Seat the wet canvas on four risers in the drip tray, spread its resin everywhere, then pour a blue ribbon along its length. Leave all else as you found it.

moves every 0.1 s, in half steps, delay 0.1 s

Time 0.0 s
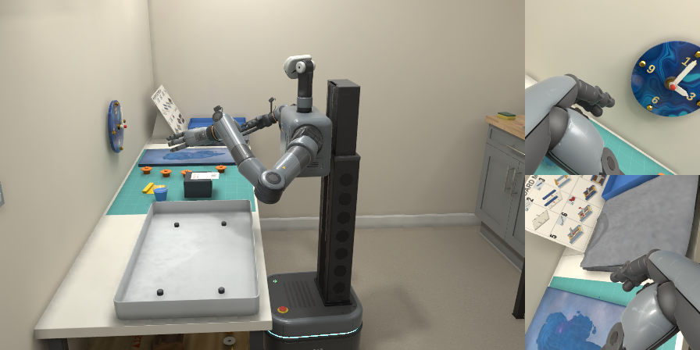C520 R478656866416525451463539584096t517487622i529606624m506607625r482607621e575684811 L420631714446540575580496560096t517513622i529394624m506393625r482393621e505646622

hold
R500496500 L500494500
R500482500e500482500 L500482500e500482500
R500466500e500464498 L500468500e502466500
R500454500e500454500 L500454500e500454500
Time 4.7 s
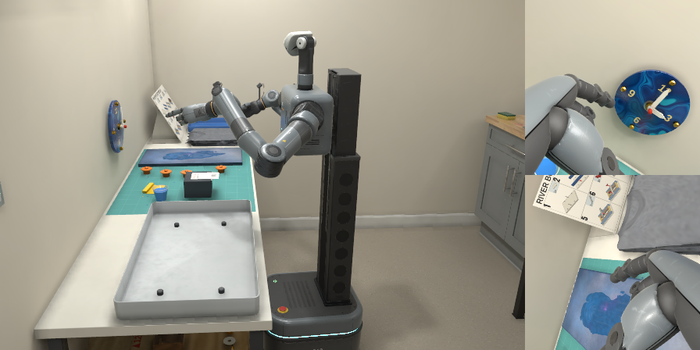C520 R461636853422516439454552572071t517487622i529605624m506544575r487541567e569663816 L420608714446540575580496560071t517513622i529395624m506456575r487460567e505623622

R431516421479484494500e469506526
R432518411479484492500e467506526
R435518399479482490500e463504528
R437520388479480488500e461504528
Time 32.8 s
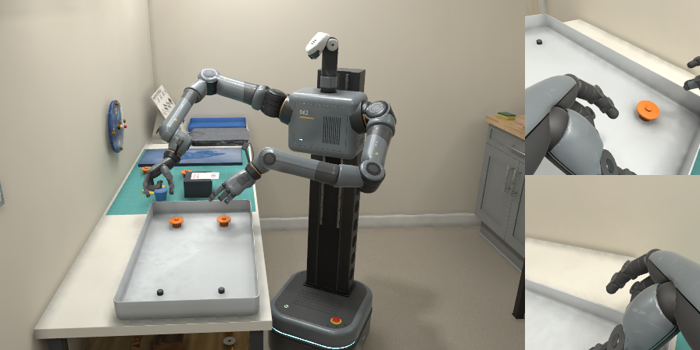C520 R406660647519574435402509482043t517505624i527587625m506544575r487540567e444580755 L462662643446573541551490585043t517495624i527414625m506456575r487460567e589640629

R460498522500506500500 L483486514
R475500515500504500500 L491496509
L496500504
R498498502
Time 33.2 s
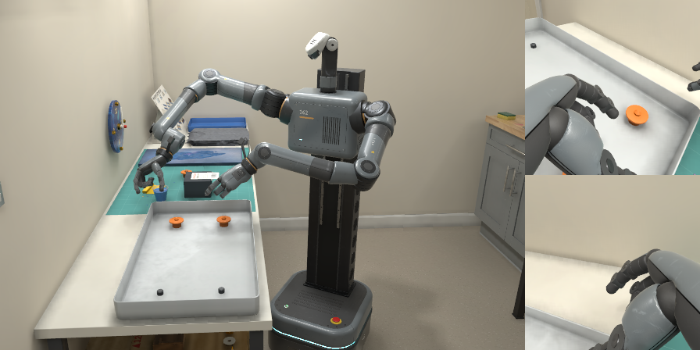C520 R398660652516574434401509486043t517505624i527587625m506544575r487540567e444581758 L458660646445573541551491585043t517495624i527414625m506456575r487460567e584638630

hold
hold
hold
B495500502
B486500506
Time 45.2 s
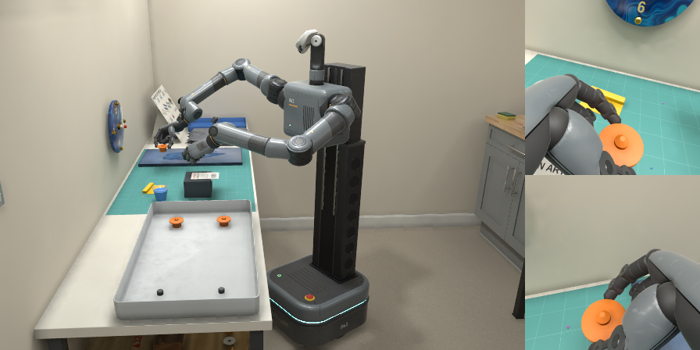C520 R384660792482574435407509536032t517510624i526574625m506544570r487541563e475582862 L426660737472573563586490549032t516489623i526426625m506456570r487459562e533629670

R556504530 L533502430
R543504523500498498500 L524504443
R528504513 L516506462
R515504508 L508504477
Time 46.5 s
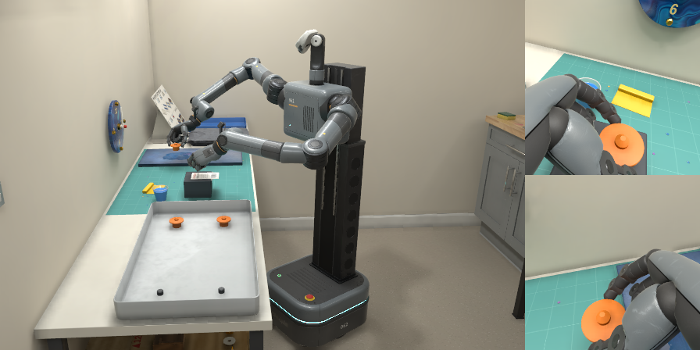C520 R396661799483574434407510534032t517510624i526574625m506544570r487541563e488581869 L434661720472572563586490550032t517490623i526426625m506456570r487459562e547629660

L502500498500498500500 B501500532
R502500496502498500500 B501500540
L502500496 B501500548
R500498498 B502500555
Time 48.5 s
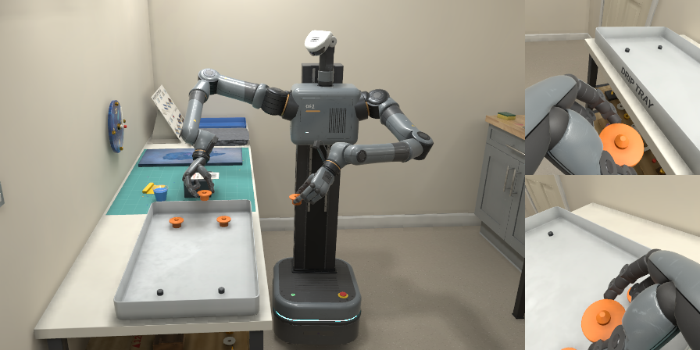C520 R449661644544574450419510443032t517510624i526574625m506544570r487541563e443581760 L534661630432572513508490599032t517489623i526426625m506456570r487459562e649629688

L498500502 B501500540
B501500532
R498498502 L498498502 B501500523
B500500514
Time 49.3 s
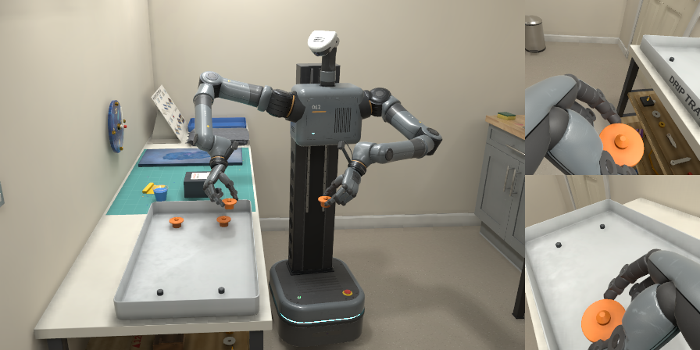C520 R469661628551574457428509431032t517510624i526574625m506544570r487541563e446581741 L555661626431572502493490599032t517489623i526426625m506456570r487459562e660629700

R501504494500500500500 B531500486
B539499483
B547499479
Lt499496500 B553499476
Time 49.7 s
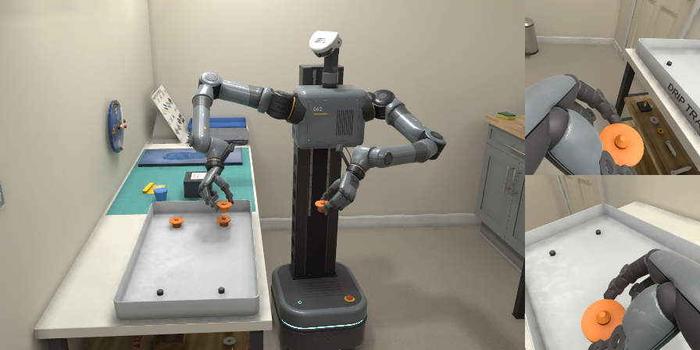C520 R464661619549574454425509434032t517510624i526574625m506544570r487541563e446581733 L551661614431572505497490599032t517489623i526426625m506456570r487459562e659629684

B558499475
B563498472
B566498469
R498500500 L498500498 B569498468
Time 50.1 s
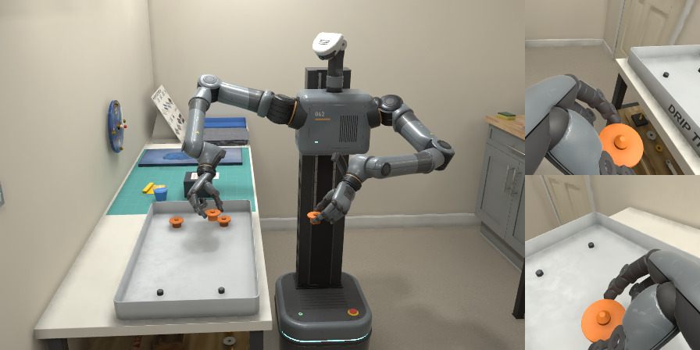C520 R456661603546574451420509440032t517510624i526574625m506544570r487541563e447581718 L542661591432572511505490599032t515489623i526426625m506456570r487459562e654629652

B569498469
B569498469
Lt502496500 B567498469
B565498471
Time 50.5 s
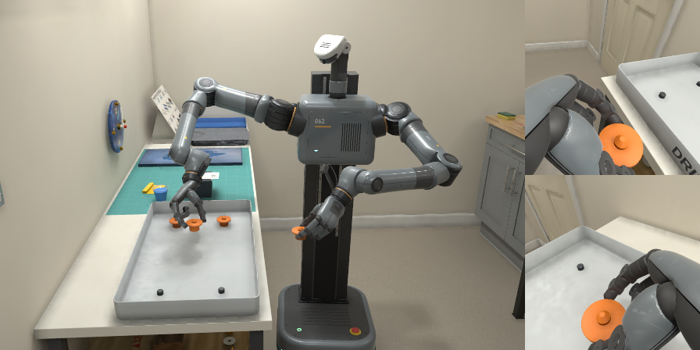C520 R443661584541574446415509448032t517510624i526574625m506544570r487541563e446581700 L527661564433572517514490598032t515489623i526426625m506456570r487459562e645629614

B560498473
B555499476
B549499479
B542499481
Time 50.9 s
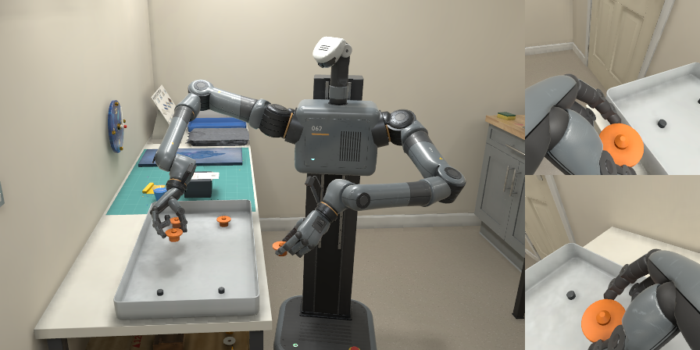C520 R431661569536574443411510456032t517510624i526574625m506544570r487541563e443581684 L513661541435572523523489597032t516489623i526426625m506456570r487459562e635629581

R502498502 B534499483
L502498504 B525499489
B517500494
hold
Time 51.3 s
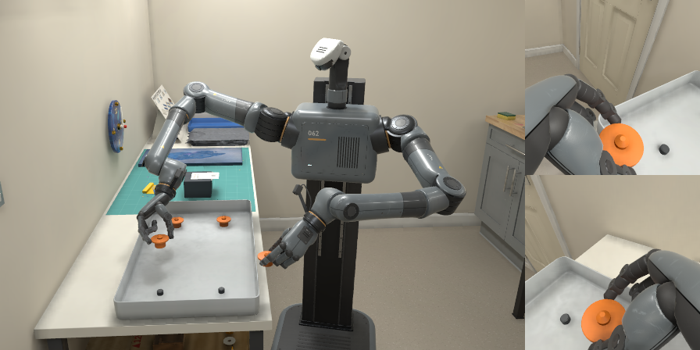C520 R423661560533574442409510460032t517510624i526574625m506544570r487541563e441581675 L503661529436573526528489596032t516489623i526426625m506456570r487459562e627629563

hold
hold
R500498502
hold
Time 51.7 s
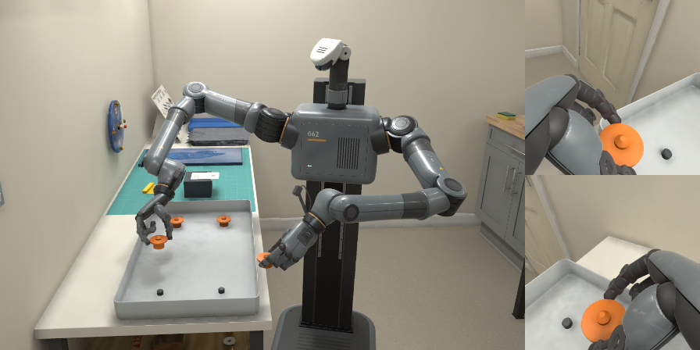C520 R423661559533574441409509460032t517510624i526574625m506544570r487541563e441581673 L504661528436572526527490596032t516489623i526426625m506456570r487459562e627629561

hold
hold
hold
hold
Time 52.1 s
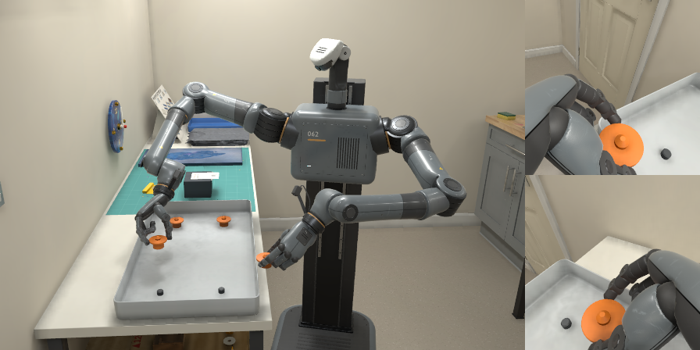C520 R422661559533574441409509461032t517510624i526574625m506544570r487541563e441581673 L503661528436572526528490596032t516489623i526426625m506456570r487459562e627629561

hold
R503506488 L486508502
R505514473 L470516505
R507524453 L451526509
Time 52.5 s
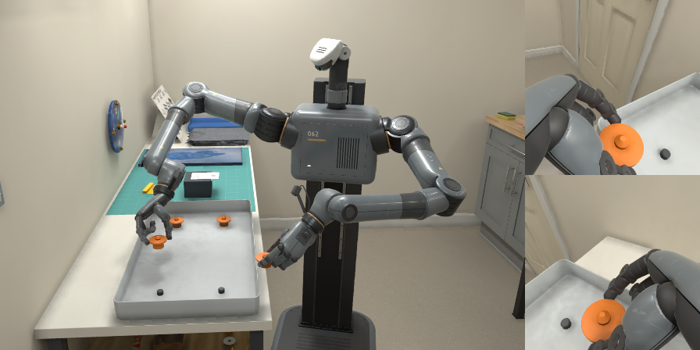C520 R423661559533574441409509461032t517510624i526574625m506544570r487541563e440581672 L502662528436572526528490595032t516489623i526426625m506456570r487459562e626630561

R509530439 L437532511
R511534432 L431536512
R511534434 L431538514
R511532438 L433538515
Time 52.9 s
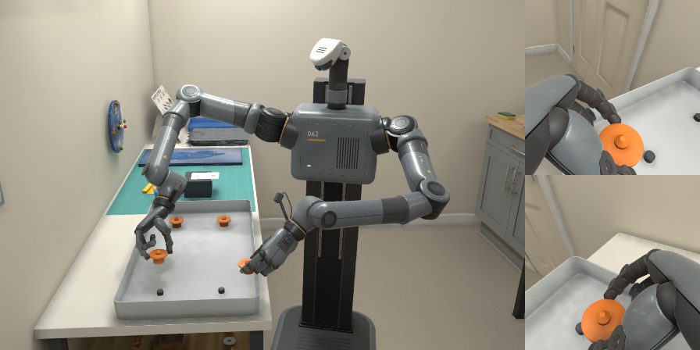C520 R425668547533574441409510460032t517510624i526574625m506544570r487541563e436582657 L489668530436573527528490595032t516489623i526426625m506456570r487459562e614632560

R510530447 L437534513
R508530461 L449534510
R505530473 L463532508
R502528486 L480528504
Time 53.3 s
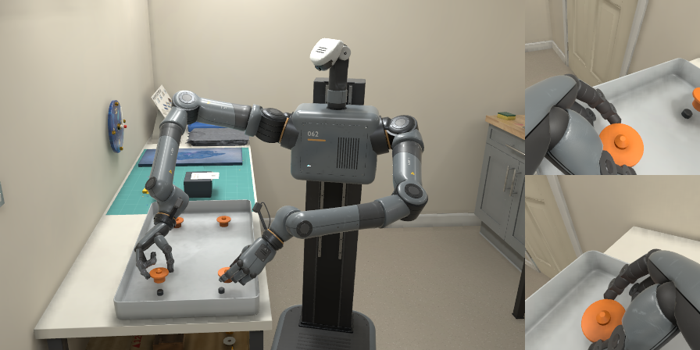C520 R427675535533574441409510460032t517510624i526574625m506544570r487541563e435584642 L476676533437573527528489595032t516489623i526426625m506456570r487459562e600634563

R501522494500500498500 L492526503
R502516500 L498522500
R500514502 L500518500
R500512502 L502516500
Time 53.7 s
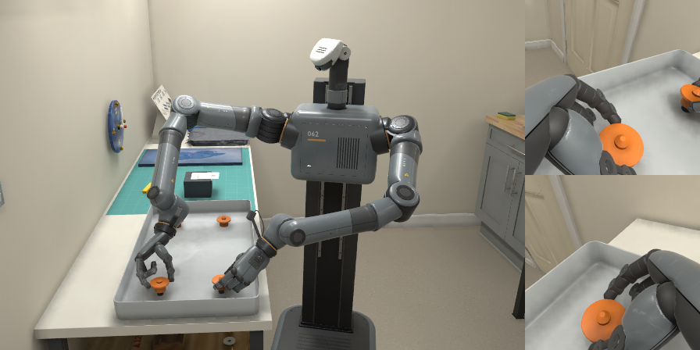C520 R428680533534574442409511460032t517510624i526574625m506544570r487541563e435587638 L473682533436572526528490595032t516489623i526426625m506456570r487459562e597635564

R500512502 L500512500
R500508500 L500508500
R500506500 L500506500
hold
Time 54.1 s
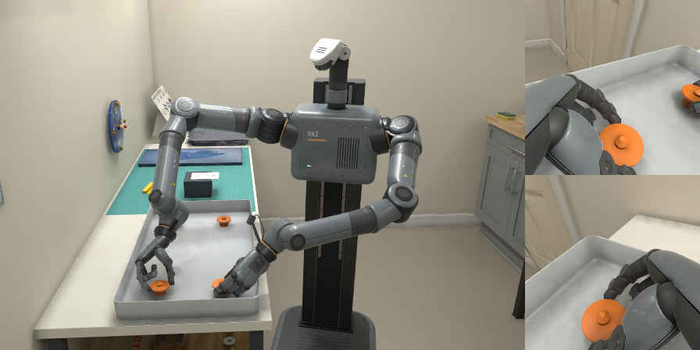C520 R427683533534574442409511460032t517510624i526574625m506544570r487541563e435588637 L473685533436572526528490595032t516489623i526426625m506456570r487459562e596636565

hold
R502500500
hold
Rt501503500i500497500 Lt501497500i500503500
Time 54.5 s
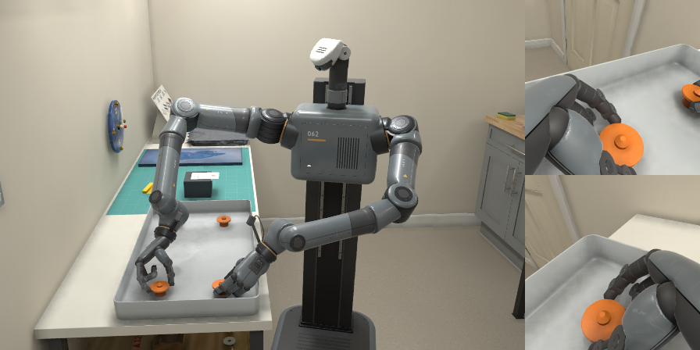C520 R427683533534574442409511460032t517510624i526574625m506544570r487541563e435589637 L473685533436572526528490595032t517489623i526426625m506456570r487459562e596637565

Rt500501500i500499500 Lt500499500i500501500
Rt500499500i500501500 Lt500501500i500499500
Rt500498500i500501500 Lt500502500i500499500
Rt500498500i500502500 Lt500502500i500498500
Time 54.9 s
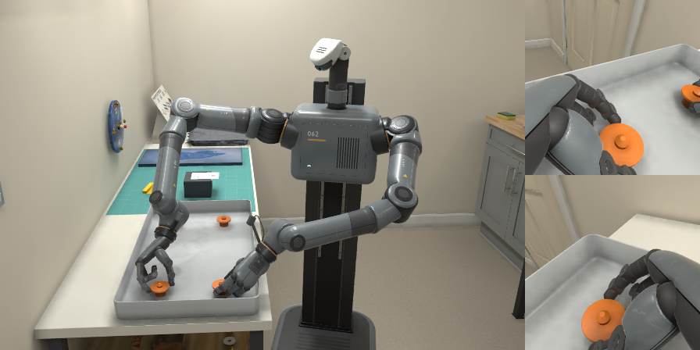C520 R428683533534574442409511460033t517510624i526575625m506544570r487541563e435589637 L473685533436572526528490595033t517490623i526425625m506456570r487459562e596637565

Rt500497500i500502500 Lt500503500i500497500
Rt500494500i501507500m500500501r500500501 Lt500505500i501493500m500500501r500500501
Ri501510500m500500503r500499502 Lt500505500i501490500m500500503r500501502
Rt500498500i501509500r500499503 Lt500502500m500500504r500501503
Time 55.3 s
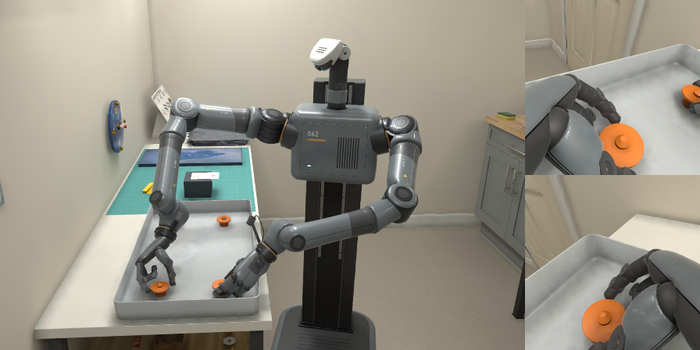C520 R428683533534574442409511460038t517506624i526578625m506544570r487541563e435589637 L473685533436573526528490596038t516493623i526421625m506456570r487459562e596637565

Rt500501500m500500503 Lr500501503
Rr500500502 Lm500500502
Lt500499500
Rm500500501 Lr500500501
hold
L500496500
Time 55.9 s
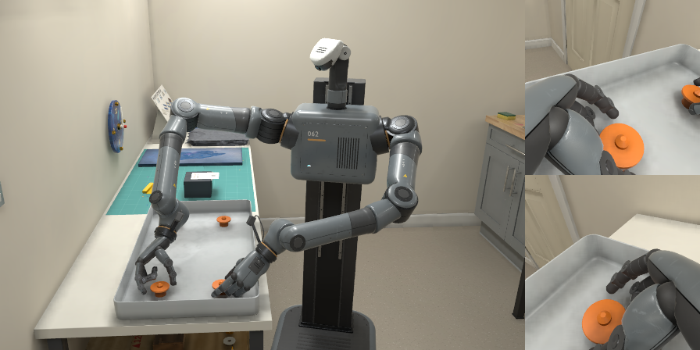C520 R428683533534574442409511460044t517505624i527587625m506544574r487540566e435589637 L473685533436572526528490596044t517495623i527413625m506456574r487460566e596637565

R500498500 L502486500e504502500
R500496500 L504472500502498500500
R500490500 L506460499506492497500
R502484500 L510454497510486497500t500503500i500497500
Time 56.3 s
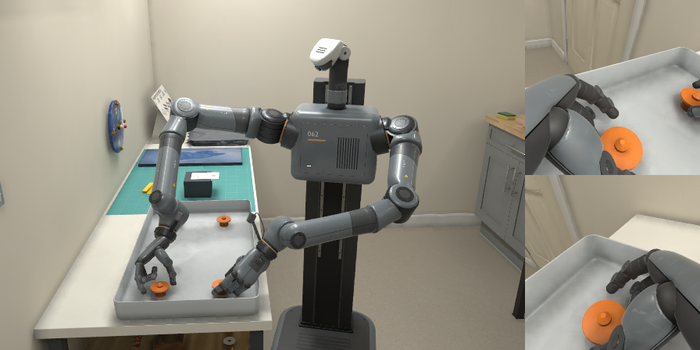C520 R427683533534574442409511460044t517505624i527587625m506544575r487540566e435589637 L473682533436572526527489596044t517495623i527413625m506456574r487460567e597636565

R504474500502502500500e503482506 L516452496514480496500t500508500i501491500
R506466499504504498500t500496500i500504500e504476504 L521452494517476494500t500514500i501486500
R510458499508504495500t500491500i501510500 L523454493519474494500t500515499i501485499
R516454498511504491500t500486499i501514500 L525456493519472494500t501511498
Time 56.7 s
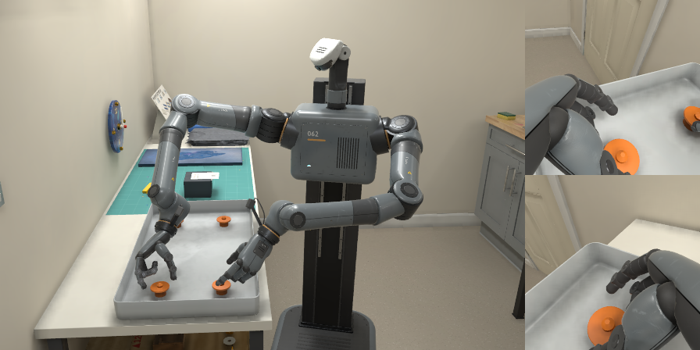C520 R428678533534574442408512462045t517505624i527588625m506544575r487540566e436585638 L476672532435572524513479597056t516502624i528405625m506456574r487460567e598632562

R520450496515506488500t500486498i501514499 L523458493521470494500
R522452496519508486500i501509498 L523458493521470492500
R528452495520508484500 L523458493521472492500
R529452493520510484500 L523458491521472494500e491482495
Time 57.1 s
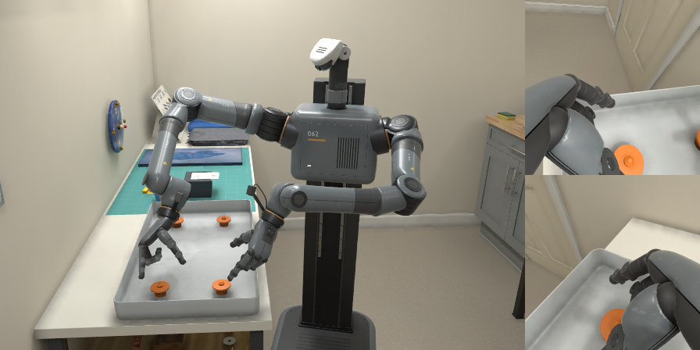C520 R432668532537577449408523468068t516489622i529604624m506544575r487540566e436580641 L482663530433571520490464593071t517513622i529395624m506456574r487460567e599628560

R529454493518510484500 L527462491521470494500e494486497
R529456493518508484500 L529466491519470492500
R532460495520508484500 L533472488519472492500
R536464494521508486500 L537478486521472494500
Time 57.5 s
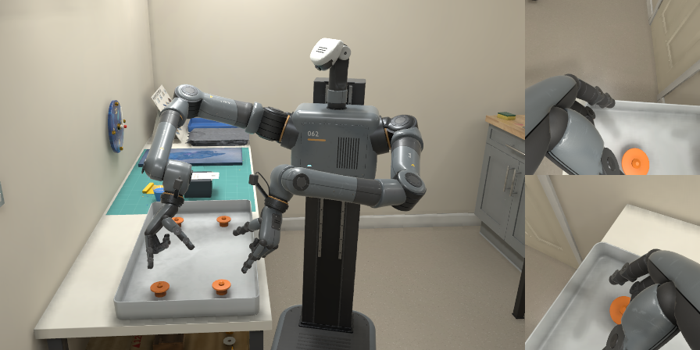C520 R438658532543580457410538479069t516488622i529602625m506544575r487540566e437578640 L487654528432572516468452581071t517513622i529395624m506456574r487460567e598624559

R537470492519508486500 L541482485521470494500
R541476491517508486500e511484471 L543484485519472494500
R542480493517508486500 L545486485519472492500
R542482493519508486500 L545486485521470492500
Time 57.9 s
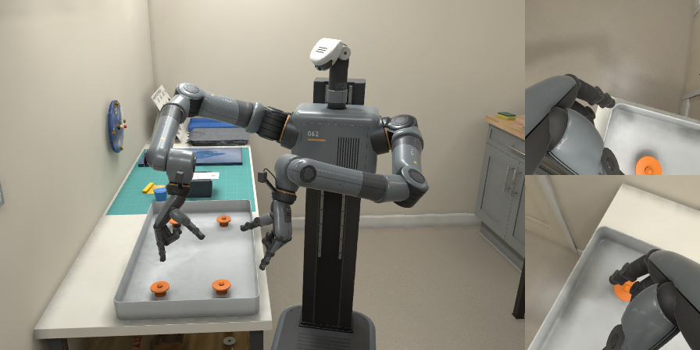C520 R447651531549580466413549491069t516488622i529602625m506544575r487540566e439575635 L496650525432573512450442564071t517513622i529395624m506456574r487460567e599621558

R544484493519508486500 L542486483521470494500
R543484491517508486500 L540486483521472494500
R541484491517508488500 L543486485519472494500
R538486494515508488500 L541486487519474494500
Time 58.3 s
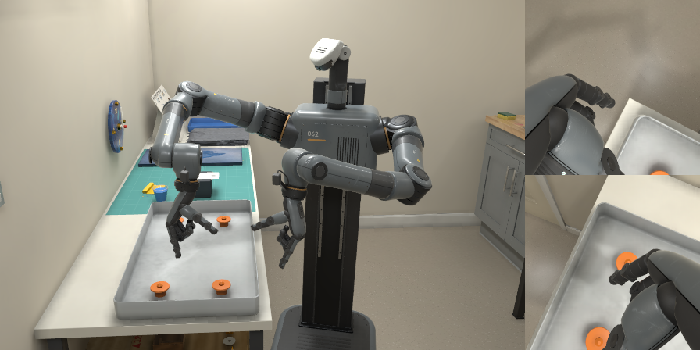C520 R455648530555579473418557502069t516488622i529602625m506544575r487540566e441574628 L504648522433574509436437544071t517513622i529395624m506456574r487460567e601619557

R530486495513506491500 L537488488517476494500
R524490497509504493500 L529490489513480494500
R516494498505504493500 L519492492510486495500
R510496499504502496500 L512496497506492497500e504486496
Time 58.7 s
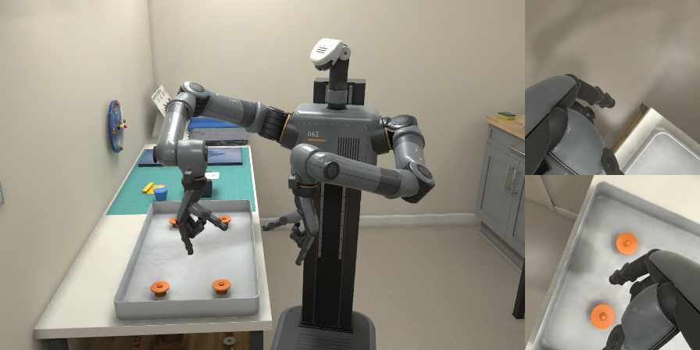C520 R463645528560577478423563514069t516488622i529603625m506544575r487540566e444573622 L514645519435576506426435520071t517513622i529395624m506456574r487460567e602617556

L504498500
hold
L502500500
hold
hold
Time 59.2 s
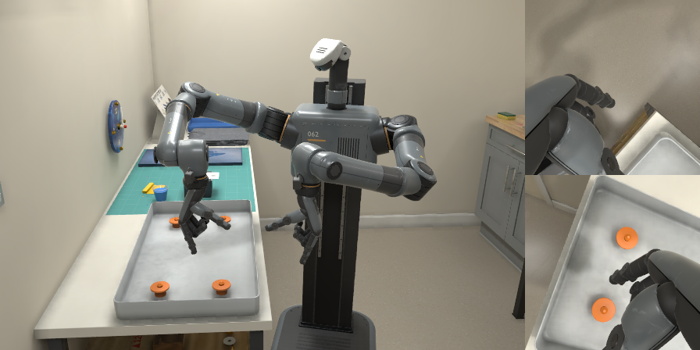C520 R465644528561576479425564515069t516488622i529603625m506544575r487540566e444573621 L515644518436576506425436516071t517513622i529395624m506456574r487460567e603615556

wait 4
Rm500500501
Rm500501511r500499505
Rm500512532r500501524
Rm500542546r499527549
Rm500555538r496554550
